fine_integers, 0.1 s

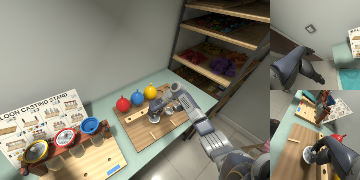R 519 -191 896, 0 0 -100, -6 100 0, 8, tips 15 34 124, 24 58 125, 7 57 125, -10 40 59, -21 39 54. L 161 683 1245, 0 0 -100, -60 -80 0, 96, tips 15 12 123, 21 -106 124, 4 -106 125, -13 -107 122, -28 -104 102. Base. Camera 114 -10 1547, 71 -9 -70, -13 -99 0
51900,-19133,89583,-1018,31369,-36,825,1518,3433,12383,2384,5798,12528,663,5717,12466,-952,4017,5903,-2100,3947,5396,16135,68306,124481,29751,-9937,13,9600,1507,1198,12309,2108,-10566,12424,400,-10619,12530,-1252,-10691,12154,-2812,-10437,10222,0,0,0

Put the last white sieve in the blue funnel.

51047,-15589,93237,-1081,31393,-25,0,1616,4409,12141,2265,5233,12346,563,5217,12266,-957,4097,5739,-2090,4045,5246,16163,68329,124469,29750,-9938,9,9600,1507,1198,12309,2108,-10565,12424,400,-10619,12530,-1252,-10691,12154,-2812,-10437,10222,3,-4,-4
